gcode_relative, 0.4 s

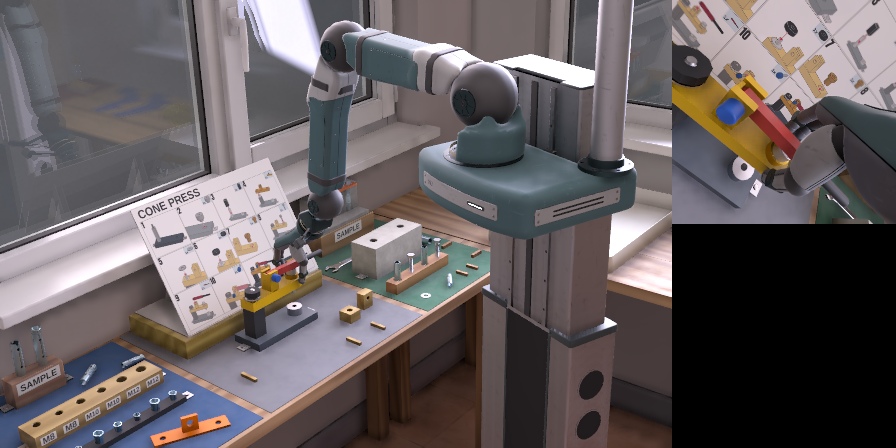R 203 -517 110, -6 -2 -100, 33 -94 0, 34, tips 15 22 124, 24 71 125, 7 72 125. Base. Camera 1033 1265 1070, -43 -81 -39, -87 49 -5

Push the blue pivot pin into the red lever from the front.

G91 G1 X-2.2 Y7.4 Z0.0 A0.0 B0.0 C0.0 S19.3
